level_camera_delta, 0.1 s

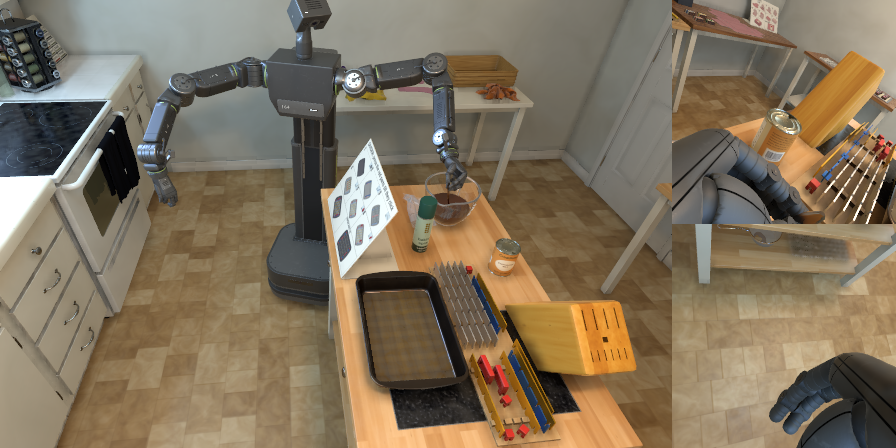R -600 944 1255, -38 85 36, 64 52 -57, 30, tips 13 18 105, 20 60 105, 5 61 105, -8 34 55, -18 33 50. L 411 807 1172, -49 42 -76, -87 -15 48, 0, tips 11 -33 104, 19 -39 104, 6 -43 105, -9 -36 47, -18 -36 43. Base. Camera 1894, 2 64 77, 100 -3 0

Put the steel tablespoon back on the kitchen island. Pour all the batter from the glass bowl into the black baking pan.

R500500500500500500501t500500500m500499501r500500500l500500500 L516499515500500500500t506466479i494519487m498515491r500500500l500500500 B500500500
